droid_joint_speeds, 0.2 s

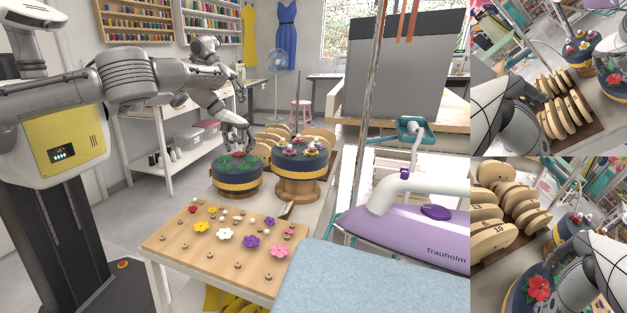R joints 108 -1 -80 68 -112 76 -96, 515 314 133, 0 0 -100, 98 21 0, 49, tips 13 18 134, 26 83 135, 7 83 135, -11 43 71. L joints -10 78 50 114 -94 96 -167, 402 502 269, 0 0 -100, -100 0 0, 104, tips 9 10 133, 25 -112 135, 6 -113 135, -11 -113 131. Torso joints 581. Base. Camera 831 -468 452, -36 85 -38, 93 37 -5

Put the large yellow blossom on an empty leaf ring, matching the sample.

[0.04, 0.36, -0.02, 0.48, 0.07, 0.11, 0.21, 0.52, 0.000, 0.000, 0.000, 0.000, 0.000, 0.000, 0.000, 0.000, 0.000, 0.000, 0.000, 0.000, 0.00, 0.01, -0.01, 0.00, 0.00, 0.00, 0.00, 0.00, 0.000, 0.000, 0.000, 0.000, 0.000, 0.000, 0.000, 0.000, 0.000, 0.000, 0.000, 0.000, 0.000, 0.000, 0.000, 0.00]
